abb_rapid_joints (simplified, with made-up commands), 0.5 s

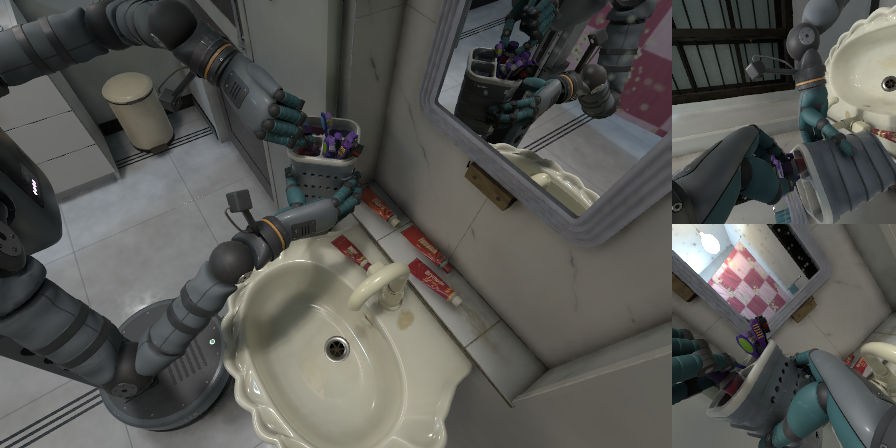R joints 7 24 13 121 42 -47 73, 525 -218 1078, 64 76 -16, 77 -64 1, 96, tips 14 -13 123, 20 107 123, 3 104 125, -13 103 122, -27 97 106. L joints 93 3 -70 83 -113 51 139, 506 -197 1171, 77 -24 -59, 29 96 -2, 6, tips 15 -33 124, 16 -62 125, 7 -45 65, -10 -43 58, -21 -41 53. Torso joints 747. Camera 301 -571 1554, 33 45 -83, 83 -55 3
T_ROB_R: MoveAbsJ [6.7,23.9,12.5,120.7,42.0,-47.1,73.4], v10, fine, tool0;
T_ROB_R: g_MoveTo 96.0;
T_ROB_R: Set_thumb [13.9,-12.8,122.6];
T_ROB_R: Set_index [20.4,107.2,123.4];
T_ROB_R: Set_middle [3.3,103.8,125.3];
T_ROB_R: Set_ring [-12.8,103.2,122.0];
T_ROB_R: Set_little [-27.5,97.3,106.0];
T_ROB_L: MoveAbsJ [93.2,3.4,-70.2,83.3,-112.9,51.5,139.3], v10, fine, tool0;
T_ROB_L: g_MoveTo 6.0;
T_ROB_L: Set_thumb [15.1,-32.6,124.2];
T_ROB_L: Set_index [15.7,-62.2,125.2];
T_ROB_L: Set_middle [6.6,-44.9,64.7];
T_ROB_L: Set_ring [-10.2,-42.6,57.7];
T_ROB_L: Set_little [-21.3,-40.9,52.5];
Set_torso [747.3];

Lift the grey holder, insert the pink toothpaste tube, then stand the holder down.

T_ROB_R: MoveAbsJ [6.6,23.9,12.6,120.7,42.0,-47.0,73.4], v10, fine, tool0;
T_ROB_R: g_MoveTo 88.1;
T_ROB_R: Set_thumb [14.1,30.8,125.7];
T_ROB_R: Set_index [19.6,86.4,128.4];
T_ROB_R: Set_middle [4.4,84.8,125.3];
T_ROB_R: Set_ring [-11.7,95.5,122.7];
T_ROB_R: Set_little [-27.5,97.0,106.2];
T_ROB_L: MoveAbsJ [91.8,3.9,-70.9,84.5,-114.4,50.6,140.0], v30, fine, tool0;
T_ROB_L: g_MoveTo 0.0;
T_ROB_L: Set_thumb [15.6,-39.2,122.0];
T_ROB_L: Set_index [16.2,-55.4,123.5];
T_ROB_L: Set_middle [6.6,-44.4,64.3];
T_ROB_L: Set_ring [-10.4,-42.9,57.1];
T_ROB_L: Set_little [-20.9,-40.8,52.6];
